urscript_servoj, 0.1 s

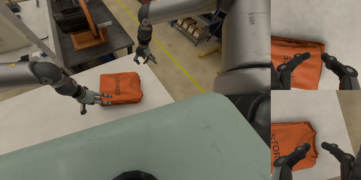R joints 111 32 -123 98 -65 12 -106, 562 -201 225, 5 0 -100, -17 -99 0, 23, tips 0 -21 145, 23 101 131, 0 20 147, -23 103 129. L joints 104 46 -119 135 -63 -6 75, 362 172 185, -1 -11 -99, 17 98 -11, 22, tips 0 20 145, 23 -102 129, 0 -20 146, -23 -102 129. Torso joints 851. Base. Camera 115 -18 737, 42 -13 -90, -29 -96 0
servoj([1.9344, 0.5602, -2.1551, 1.7162, -1.1281, 0.2023, -1.8494]) # right
rq_move(208) # right
set_thumb([0.000, -0.021, 0.145]) # right
set_index([0.023, 0.101, 0.131]) # right
set_middle([0.000, 0.020, 0.147]) # right
set_ring([-0.023, 0.103, 0.129]) # right
servoj([1.8174, 0.8038, -2.0811, 2.3623, -1.1074, -0.0962, 1.3125]) # left
rq_move(210) # left
set_thumb([0.000, 0.020, 0.145]) # left
set_index([0.023, -0.102, 0.129]) # left
set_middle([0.000, -0.020, 0.146]) # left
set_ring([-0.023, -0.102, 0.129]) # left
set_torso([0.851])
set_base([0.000, 0.000, 0.0000])

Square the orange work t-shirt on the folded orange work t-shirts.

servoj([1.9080, 0.5056, -2.1477, 1.6707, -1.1271, 0.2062, -1.8366]) # right
set_index([0.023, 0.104, 0.129]) # right
set_middle([0.000, 0.020, 0.146]) # right
set_ring([-0.023, 0.102, 0.129]) # right
servoj([1.8018, 0.7395, -2.0630, 2.3379, -1.1093, -0.0966, 1.3550]) # left
rq_move(211) # left
set_index([0.023, -0.102, 0.130]) # left
set_ring([-0.023, -0.103, 0.129]) # left
